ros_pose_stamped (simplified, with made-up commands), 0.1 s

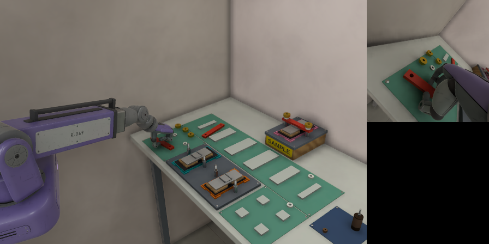R 543 341 -2, 0 0 -100, 91 40 0, 2, tips 18 31 104, 19 64 105, 6 32 76, -8 29 69, -17 30 61. Base. Camera 287 -789 766, 26 83 -50, 94 -34 -7
pose: {position: {x: 0.5425, y: 0.3406, z: -0.0015}, orientation: {x: -0.546, y: -0.838, z: -0.001, w: 0.002}}
gripper: {position: 0.0022}
thumb: {thumb_x: 0.0181, thumb_y: 0.0308, thumb_z: 0.1041}
index: {index_x: 0.0187, index_y: 0.0639, index_z: 0.1048}
middle: {middle_x: 0.0064, middle_y: 0.0322, middle_z: 0.0764}
ring: {ring_x: -0.0080, ring_y: 0.0286, ring_z: 0.0691}
little: {little_x: -0.0167, little_y: 0.0301, little_z: 0.0606}
base: {forward: 0.0000, left: 0.0000, turn_left: 0.000}

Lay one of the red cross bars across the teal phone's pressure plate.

pose: {position: {x: 0.5473, y: 0.3323, z: 0.0186}, orientation: {x: -0.549, y: -0.836, z: 0.000, w: 0.002}}
gripper: {position: 0.0000}
thumb: {thumb_x: 0.0182, thumb_y: 0.0333, thumb_z: 0.1025}
index: {index_x: 0.0192, index_y: 0.0597, index_z: 0.1031}
middle: {middle_x: 0.0064, middle_y: 0.0322, middle_z: 0.0734}
ring: {ring_x: -0.0080, ring_y: 0.0286, ring_z: 0.0661}
little: {little_x: -0.0167, little_y: 0.0311, little_z: 0.0596}
